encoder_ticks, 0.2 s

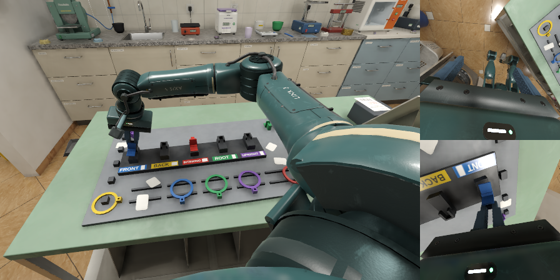R joints 92 38 -97 85 -99 69 -96, 590 -185 81, 31 8 -95, 54 81 25, 11. L joints 125 52 -94 114 119 -103 65, 362 206 285, 0 0 -100, 0 -100 0, 110. Torso joints 365. Base. Head -43 40. Camera 91 -58 463, 56 -52 -64, -68 -73 0
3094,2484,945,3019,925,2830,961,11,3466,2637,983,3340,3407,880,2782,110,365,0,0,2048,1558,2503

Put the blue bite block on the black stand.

3096,2482,940,3018,921,2837,962,0,3466,2637,983,3340,3407,880,2782,110,365,0,0,2048,1560,2503
